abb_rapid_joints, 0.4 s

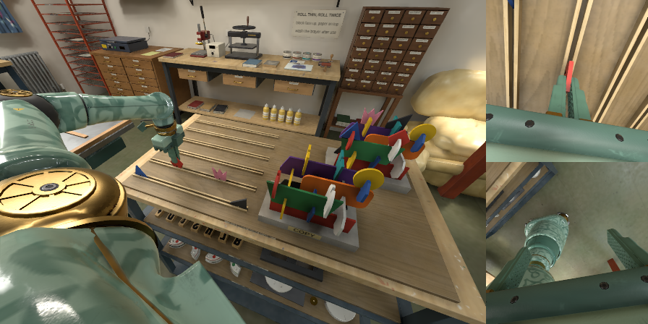R joints 150 63 -124 124 154 -112 91, 354 -289 293, 0 0 -100, 0 -100 0, 110. L joints 77 97 -89 88 117 -85 -50, 313 632 65, 0 1 -100, 90 43 0, 5. Torso joints 357. Base. Head 46 41. Camera 118 61 522, 52 54 -66, 72 -69 0
T_ROB_R: MoveAbsJ [150.4,63.1,-123.5,124.3,154.0,-111.6,90.9], vmax, fine, tool0;
T_ROB_R: g_MoveTo 110.0;
T_ROB_L: MoveAbsJ [76.8,97.4,-89.2,88.1,117.4,-85.0,-49.7], vmax, fine, tool0;
T_ROB_L: g_MoveTo 5.5;
Set_torso [357.4];
Set_base [0.0,0.0,0.0];
Set_head [46.0,40.9];

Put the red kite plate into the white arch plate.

T_ROB_R: MoveAbsJ [150.5,63.0,-123.5,124.2,154.1,-111.7,90.9], vmax, fine, tool0;
T_ROB_L: MoveAbsJ [84.2,99.7,-83.3,94.6,123.0,-102.2,-38.0], vmax, fine, tool0;
T_ROB_L: g_MoveTo 0.5;
Set_base [0.1,0.0,0.0];
